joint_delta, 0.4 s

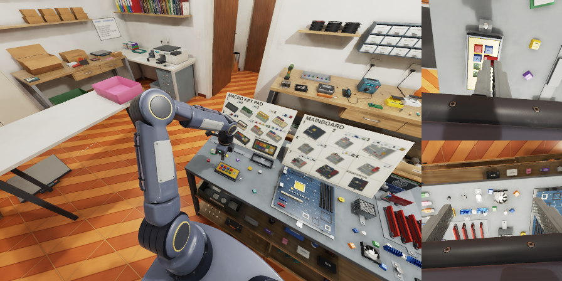R joints 18 -1 -16 91 -17 80 -32, 315 -478 268, 0 0 -100, 0 100 0, 110. L joints 11 32 18 99 -36 57 -62, 475 215 96, 1 0 -100, 100 3 1, 3. Torso joints 539. Base. Camera 42 40 695, 60 35 -71, 50 -86 0

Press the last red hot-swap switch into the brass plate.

L457532488565466434575497 B500500500
